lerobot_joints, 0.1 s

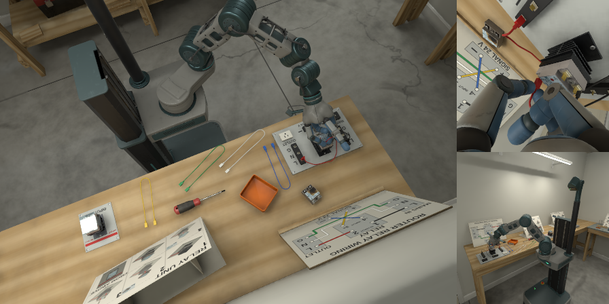R joints -28 72 33 93 28 15 -68, 499 -421 966, 7 -70 -71, 99 10 -1, 0, tips 0 -8 156, -24 0 99, 0 11 158, -126 0 136. Torso joints 574. Base. Camera 77 -739 1996, 8 38 -92, 93 -37 -7
{"j1.pos": -28.0, "j2.pos": 72.4, "j3.pos": 32.7, "j4.pos": 93.1, "j5.pos": 27.8, "j6.pos": 15.4, "j7.pos": -67.5, "grip.pos": 0, "thumb_x.pos": 0.0, "thumb_y.pos": -8.3, "thumb_z.pos": 156.3, "index_x.pos": -24.0, "index_y.pos": 0.0, "index_z.pos": 99.0, "middle_x.pos": 0.0, "middle_y.pos": 11.1, "middle_z.pos": 158.1, "ring_x.pos": -126.1, "ring_y.pos": 0.0, "ring_z.pos": 135.8, "t1.pos": 574.1, "forward.pos": 0.0, "left.pos": 0.0, "turn_left.pos": 0.0}

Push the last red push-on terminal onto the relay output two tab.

{"j1.pos": -28.0, "j2.pos": 72.2, "j3.pos": 32.9, "j4.pos": 93.1, "j5.pos": 27.6, "j6.pos": 15.3, "j7.pos": -67.3, "grip.pos": 0, "thumb_x.pos": 0.0, "thumb_y.pos": 14.7, "thumb_z.pos": 140.3, "index_x.pos": -24.1, "index_y.pos": 0.0, "index_z.pos": 99.1, "middle_x.pos": 0.0, "middle_y.pos": -0.9, "middle_z.pos": 152.1, "ring_x.pos": -126.4, "ring_y.pos": 0.0, "ring_z.pos": 135.6, "t1.pos": 573.9, "forward.pos": -0.1, "left.pos": 0.0, "turn_left.pos": 0.0}
